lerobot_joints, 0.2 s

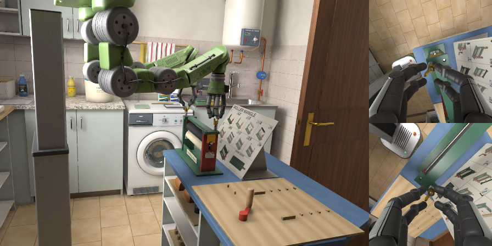R joints -14 3 74 37 114 153 92, 544 -85 272, 1 -2 -100, 80 60 0, 15, tips 18 -15 147, 18 16 146, -18 16 147, -18 -16 146. L joints 2 -1 82 33 117 151 -90, 545 217 272, -1 1 -100, 90 -43 -1, 15, tips 18 16 146, 18 -15 147, -18 -15 147, -18 16 146. Torso joints 830. Base. Camera -118 -1154 524, 42 88 -23, 91 -42 6
{"right_j1.pos": -14.3, "right_j2.pos": 3.3, "right_j3.pos": 74.4, "right_j4.pos": 37.4, "right_j5.pos": 114.0, "right_j6.pos": 153.4, "right_j7.pos": 92.3, "right_grip.pos": 12, "right_thumb_x.pos": 18.1, "right_thumb_y.pos": -15.4, "right_thumb_z.pos": 146.9, "right_index_x.pos": 18.4, "right_index_y.pos": 15.6, "right_index_z.pos": 146.2, "right_middle_x.pos": -18.4, "right_middle_y.pos": 15.6, "right_middle_z.pos": 146.6, "right_ring_x.pos": -18.4, "right_ring_y.pos": -15.6, "right_ring_z.pos": 146.1, "left_j1.pos": 2.1, "left_j2.pos": -0.8, "left_j3.pos": 81.5, "left_j4.pos": 32.8, "left_j5.pos": 117.2, "left_j6.pos": 150.7, "left_j7.pos": -89.8, "left_grip.pos": 12, "left_thumb_x.pos": 18.3, "left_thumb_y.pos": 15.6, "left_thumb_z.pos": 146.3, "left_index_x.pos": 18.4, "left_index_y.pos": -15.1, "left_index_z.pos": 146.7, "left_middle_x.pos": -18.4, "left_middle_y.pos": -15.2, "left_middle_z.pos": 146.5, "left_ring_x.pos": -18.4, "left_ring_y.pos": 15.9, "left_ring_z.pos": 146.4, "t1.pos": 829.7, "forward.pos": 0.0, "left.pos": 0.0, "turn_left.pos": 0.0}

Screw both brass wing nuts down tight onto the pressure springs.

{"right_j1.pos": -14.1, "right_j2.pos": 2.8, "right_j3.pos": 74.6, "right_j4.pos": 38.2, "right_j5.pos": 114.4, "right_j6.pos": 153.2, "right_j7.pos": 62.8, "right_grip.pos": 12, "right_thumb_x.pos": 18.1, "right_thumb_y.pos": -15.3, "right_thumb_z.pos": 146.9, "right_index_x.pos": 18.4, "right_index_y.pos": 15.7, "right_index_z.pos": 146.1, "right_middle_x.pos": -18.4, "right_middle_y.pos": 15.4, "right_middle_z.pos": 146.6, "right_ring_x.pos": -18.4, "right_ring_y.pos": -15.8, "right_ring_z.pos": 146.1, "left_j1.pos": 2.2, "left_j2.pos": -0.9, "left_j3.pos": 82.1, "left_j4.pos": 32.4, "left_j5.pos": 117.9, "left_j6.pos": 149.9, "left_j7.pos": -59.8, "left_grip.pos": 12, "left_thumb_x.pos": 18.3, "left_thumb_y.pos": 15.7, "left_thumb_z.pos": 146.3, "left_index_x.pos": 18.4, "left_index_y.pos": -15.7, "left_index_z.pos": 146.3, "left_middle_x.pos": -18.4, "left_middle_y.pos": -15.3, "left_middle_z.pos": 146.5, "left_ring_x.pos": -18.4, "left_ring_y.pos": 16.6, "left_ring_z.pos": 146.2, "t1.pos": 828.8, "forward.pos": 0.0, "left.pos": -0.1, "turn_left.pos": 0.0}
